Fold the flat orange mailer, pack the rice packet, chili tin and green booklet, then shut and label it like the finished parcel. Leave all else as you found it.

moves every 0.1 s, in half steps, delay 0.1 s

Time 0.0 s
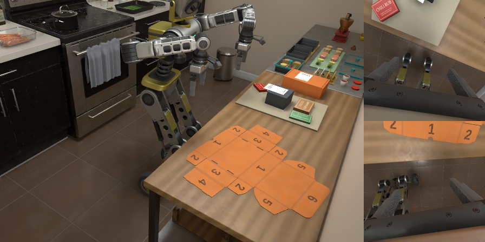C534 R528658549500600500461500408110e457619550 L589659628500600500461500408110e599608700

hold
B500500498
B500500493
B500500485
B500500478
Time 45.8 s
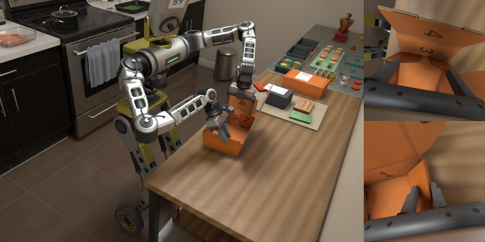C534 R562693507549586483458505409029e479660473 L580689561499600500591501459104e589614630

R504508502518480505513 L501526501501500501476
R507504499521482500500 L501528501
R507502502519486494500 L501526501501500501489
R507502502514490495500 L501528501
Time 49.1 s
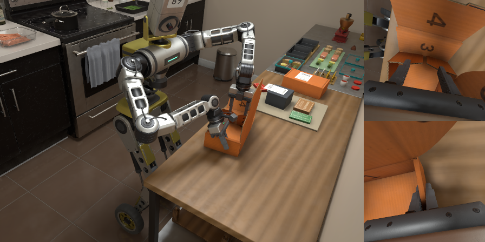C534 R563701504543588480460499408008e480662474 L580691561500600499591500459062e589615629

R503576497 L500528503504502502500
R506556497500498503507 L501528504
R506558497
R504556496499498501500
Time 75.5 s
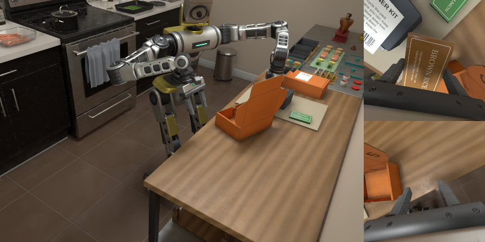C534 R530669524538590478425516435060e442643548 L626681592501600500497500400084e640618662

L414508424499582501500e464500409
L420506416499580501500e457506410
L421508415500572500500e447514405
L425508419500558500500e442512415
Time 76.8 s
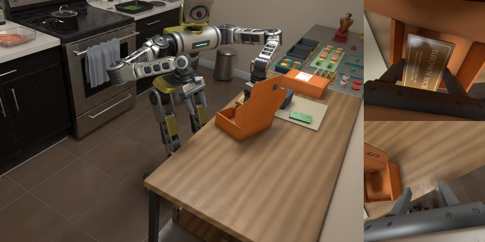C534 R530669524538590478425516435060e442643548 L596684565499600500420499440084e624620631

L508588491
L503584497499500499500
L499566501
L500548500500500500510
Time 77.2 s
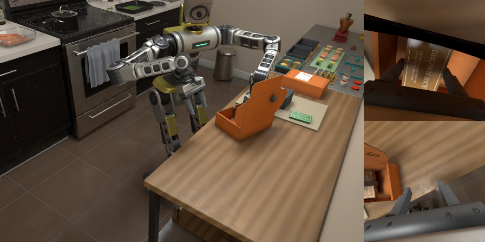C534 R530669524538590478425516435060e442643548 L598701563500600500420500440084e624629628

L501524499
L500508500
hold
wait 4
L499500501
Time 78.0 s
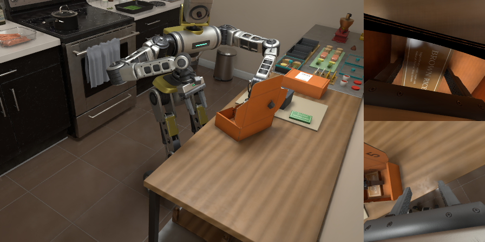C534 R530669524538590478425516435060e442643548 L598707563500600500420500440094e624633628

hold
hold
hold
L500460500
L501422501
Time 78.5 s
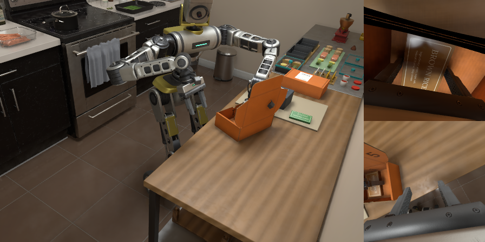C534 R530669524538590478425516435060e442643548 L597707563500600500420500440094e624633628

L501402513
L504404529
L524418545e528448550
L546440561500494500500
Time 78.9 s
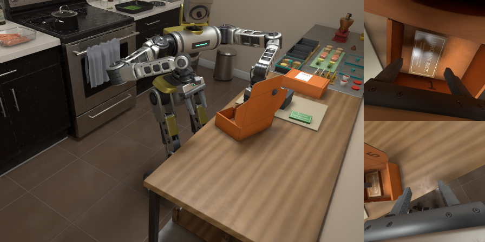C534 R530669524538590478425516435060e442643548 L598691565500600500420500440094e626623632

L564466572500462500500
L571482573500428500503
L572492578501412501500
L568496582501408501504
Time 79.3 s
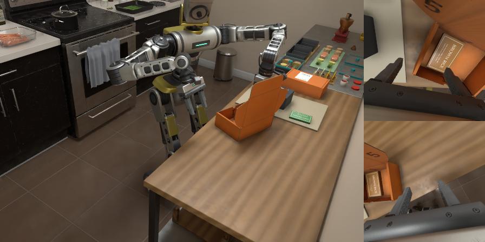C534 R530669524538590478425516435060e442643548 L610680580500600499440499420095e635617648

L559500587503408500500e525492593
L547502595501408499504
L533504600500408500500
L523506603500408500504
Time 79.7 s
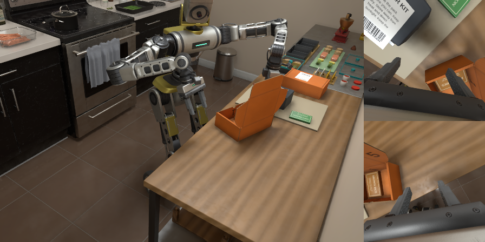C534 R530669524538590478425516435060e442643548 L623679599500600500504500400103e641616669

L518508604501408501500
L516508604501408501503
L514508606501408501500
L514508606501408499500
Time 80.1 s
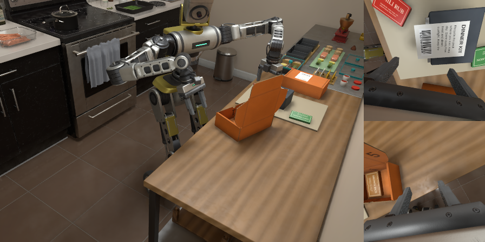C534 R530669524538590478425516435060e442643548 L627681622500600499566500425110e641622693

L514508606503408500500
L514508606501408501500
L516508604500408500500
L513508598501414499500e434568588
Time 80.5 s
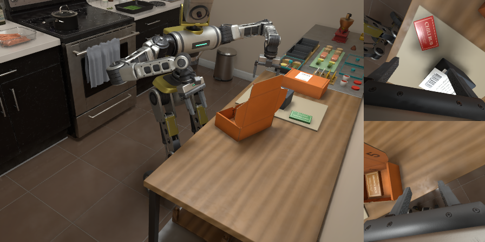C534 R530669524538590478425516435060e442643548 L629682642500600500597500475110e633633717

L508506563503446500500
L503502521
hold
L501500499500500500500
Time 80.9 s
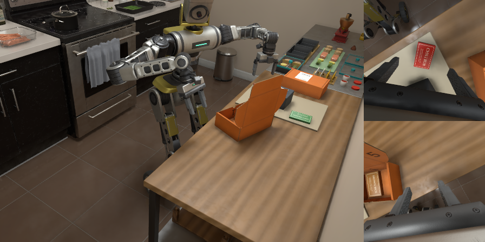C534 R530669524538590478425516435060e442643548 L631684659500600500597500525110e623643729

hold
hold
hold
hold
L500534500500500500463
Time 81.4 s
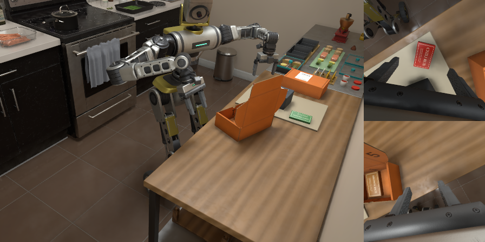C534 R530669524538590478425516435060e442643548 L631684658500600500597500525110e624643729

L500570497
L500584497
L499580499
L500564500
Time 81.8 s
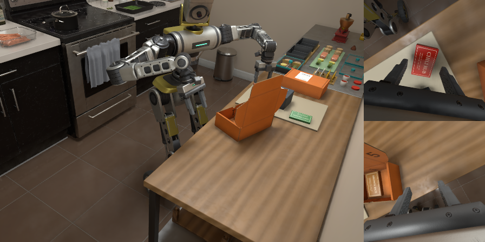C534 R530669524538590478425516435060e442643548 L631698658500600500597500525073e623642730

L500544500500500500480
L500522500
L500508500500500500496
hold
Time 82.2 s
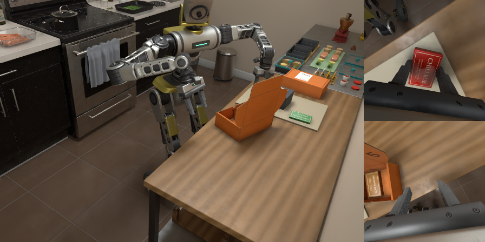C534 R530669524538590478425516435060e442643548 L631705658500600500597500525055e623641729

hold
L500458500
L500412497
L495392483
L491402463
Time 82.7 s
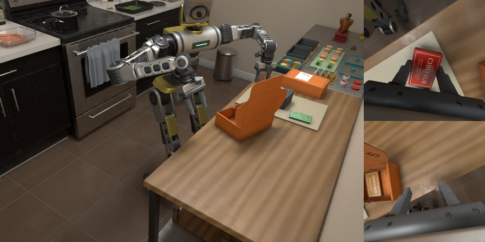C534 R530669524538590478425516435060e442643548 L631694657500600500597500525054e623642730

L488432430
L485464406500502500500
L482488393500514500500
L479498390500528500500e545438385
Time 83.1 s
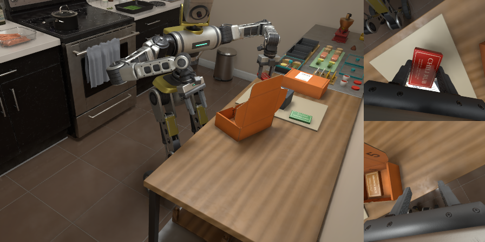C534 R530669524538590478425516435060e442643548 L628681641500600500597500523054e634633716

L481500388499536501500
L482498390497538500500
L482500390497538500500
L481500388497536500500
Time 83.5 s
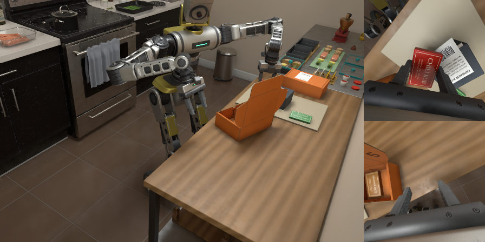C534 R530669524538590478425516435060e442643548 L624681618500600501600500498054e641621690

L476502390500536500500
L471500392500538500500
L457502399497538500500
L444502408497536500500e470494401
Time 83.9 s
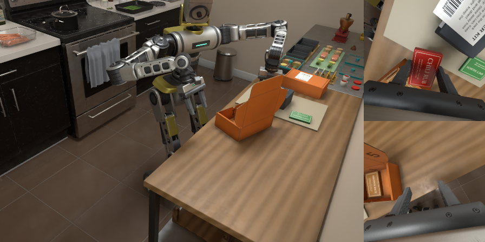C534 R530669524538590478425516435060e442643548 L619682594500600501596500471054e640618665

L429502418499536499500e463494404
L421504423500538500500e457498410
L416506427499538501500
L416504427499536501500
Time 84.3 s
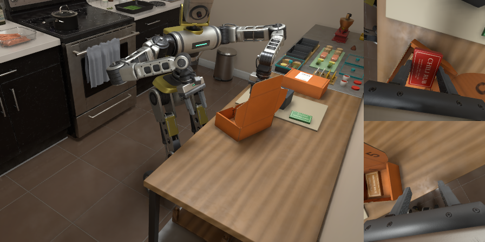C534 R530669524538590478425516435060e442643548 L603683576500600501584500446054e633617644

L415502429497536500500
L415504429499534499500
L415504429500530500500
L422504433500524500500
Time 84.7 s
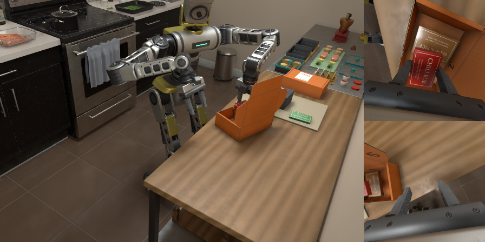C534 R530669524538590478425516435060e442644548 L585683561500600500567500426054e620620626

L450504459499514501500
hold
hold
hold
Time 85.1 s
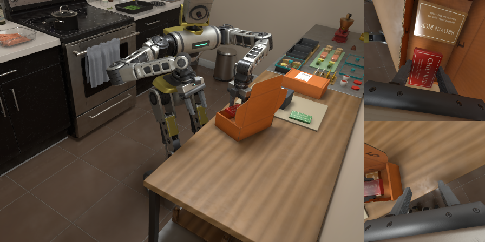C534 R530669524538590478425516435060e442644548 L576684553500600500560500420054e609622617

hold
hold
L506534495
L509570489
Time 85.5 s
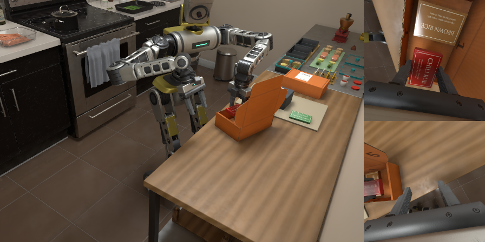C534 R530669524538590478425516435060e442644548 L576685553500600500561500420054e610622617

L508588491
L502584496
L500568500
L500548500499500499510
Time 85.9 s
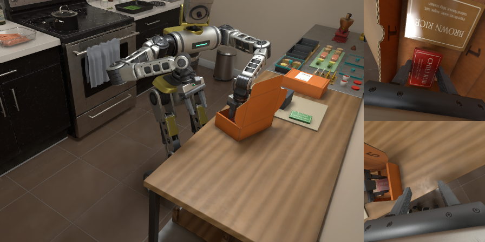C534 R530669524538590478425516435060e442644548 L577703552500600500561500420054e609631615

L500524500
L500508500
hold
hold
hold
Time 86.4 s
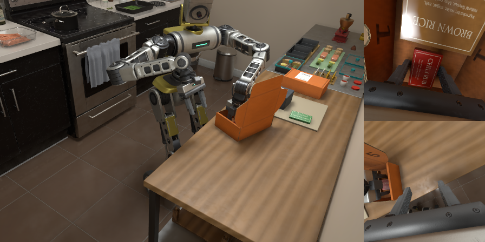C534 R530669524538590478425516435060e442643548 L577707552500600500561500420064e608635615

L500460500
L500422503
L502402514
L508404527e523440523
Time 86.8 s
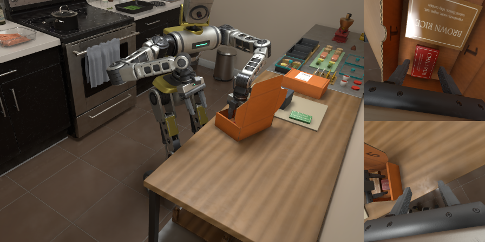C534 R530669524538590478425516435060e442643548 L577697552500600499561499420064e609630616

L530418546e542444541
L553440560501504501500e559458557
L573468566501516501500
L581486567500530500505
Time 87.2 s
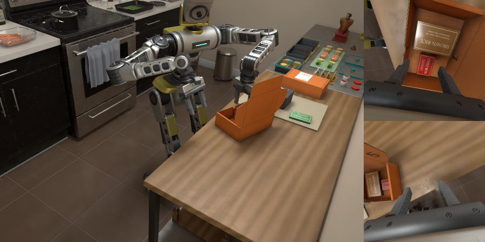C534 R530669524538590478425516435060e442643548 L585681563500600499559500419064e618619624

L584496567501536499500
L585496568501538499510
L585496568501538499500
L586496566501538501510
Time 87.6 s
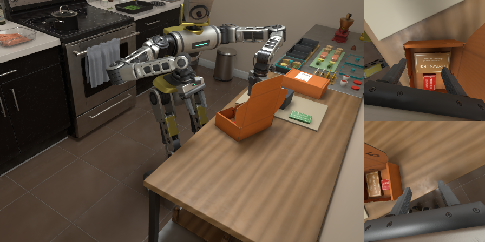C534 R530669524538590478425516435060e442643548 L604679578500600499535499406079e632618641

L590498559501538501500
L595500549501538499510e525506567
L600504531501538499500
L606506510501538499511
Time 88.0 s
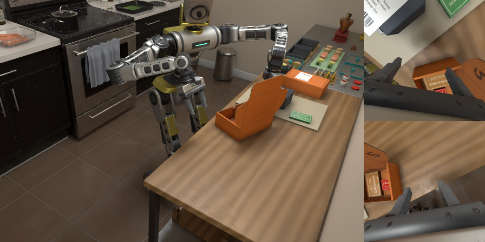C534 R530669524538590478425516435060e442643548 L623679589500600500507500400099e639621658

L605510492500538500500
L605510479500538500500
L604510472500538497500
L604512472500538497500
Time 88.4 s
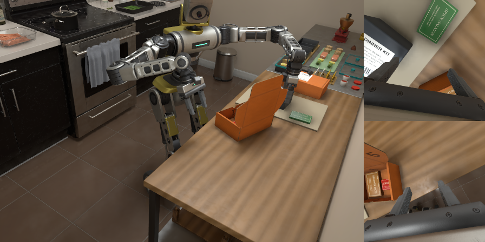C534 R530669524538590478425516435060e442643548 L643681588499600500483500401110e641624660

L599512470500536500500
L595510471500534500500
L562508479499524499500
L523502490
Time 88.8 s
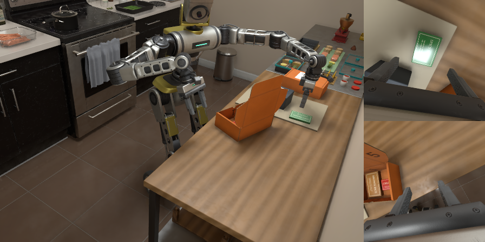C534 R530669524538590478425516435060e442643548 L667683582499600501456500410110e637628649

hold
hold
L499500499
hold
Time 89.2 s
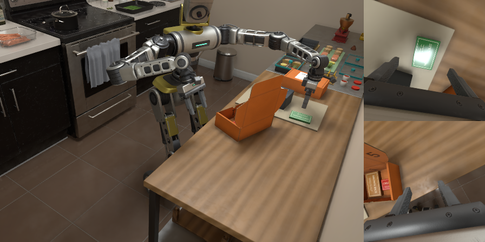C534 R530669524538590478425516435060e442643548 L668683582500600500454500411110e636628646

L500514500500500500482
L500546497
L500574494
L500584497
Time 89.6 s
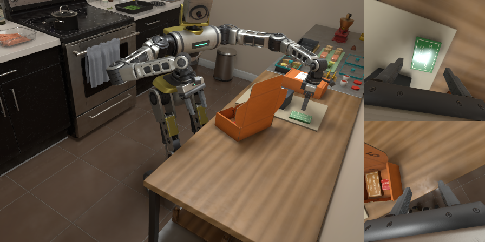C534 R530669524538590478425516435060e442643548 L668688581500600500454500411092e636630646

L500576500
L500558500
L500538500500502500480
L500518500
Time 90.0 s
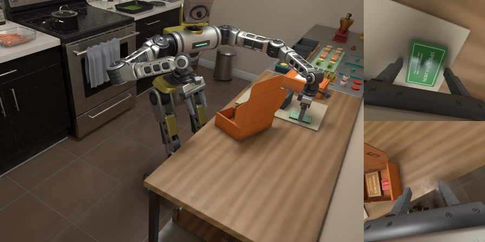C534 R530669524538590478425516435060e442643548 L668703581499600500454500411092e635638644

hold
L500500500499500499497
hold
hold
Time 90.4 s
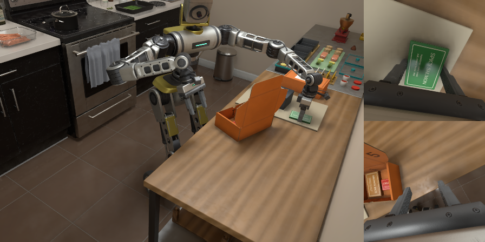C534 R530669524538590478425516435060e442643548 L668706581500600500453500412074e635639644

L500452500
L497406500
L482386510e511436528
L461402522
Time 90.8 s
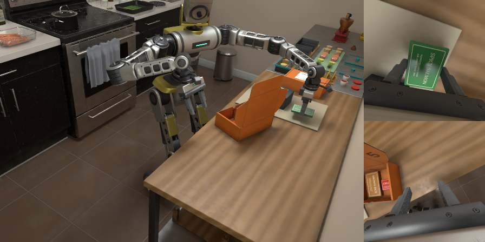C534 R530669524538590478425516435060e442643548 L667693581500600499453499412074e636634646

L437438538501504501500
L417472548501510501500
L405492556501514501500
L398498554501516501500
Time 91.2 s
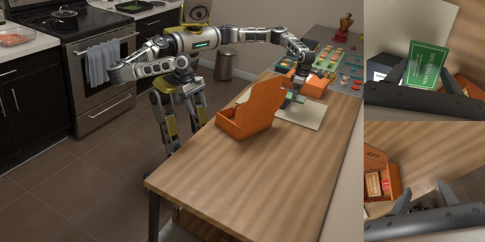C534 R530669524538590478425516435060e442644548 L653681589501600499449500414074e640625659

L393502537501518501500
L390504512501518501500
L397506474501518501500
L405506442500520500500e483492427
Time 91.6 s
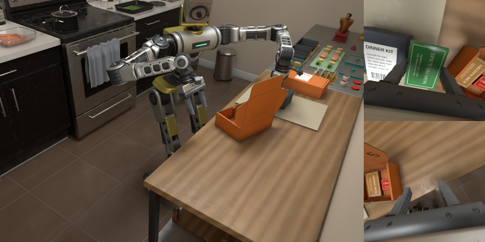C534 R530669524538590478425516435060e442644548 L630681595500600500438500421074e642624667

L412508423500518500500e472490409
L418506418499518501500
L420506416499518501500
L420504416499518501500
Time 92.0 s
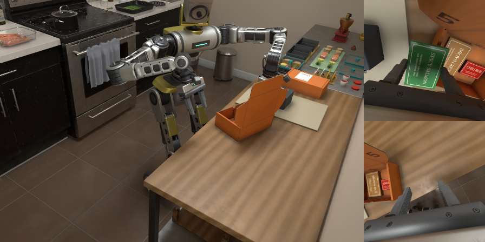C534 R530669524538590478425516435060e442643548 L612683579500600500428500431074e637623649

L420504416500516500500
L424504421500514500500
L450504448
L483502481
